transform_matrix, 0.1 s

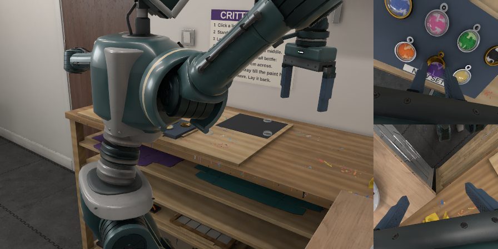R 325 -261 302, 0 0 -100, 0 100 0, 110. L 208 415 62, 0 0 -100, 66 -75 0, 31. Base. Camera -229 -824 500, 40 85 -34, 91 -42 2
right matrix: -1.000 0.000 0.000 0.325 0.000 1.000 0.001 -0.261 0.000 0.001 -1.000 0.302; gripper: 0.110
left matrix: 0.747 0.665 0.001 0.208 0.665 -0.747 -0.002 0.415 -0.001 0.002 -1.000 0.062; gripper: 0.031
base: 0.000 0.000 0.000

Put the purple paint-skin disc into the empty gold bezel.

left matrix: 0.750 0.662 -0.002 0.208 0.662 -0.750 -0.001 0.416 -0.002 -0.001 -1.000 0.059; gripper: 0.028
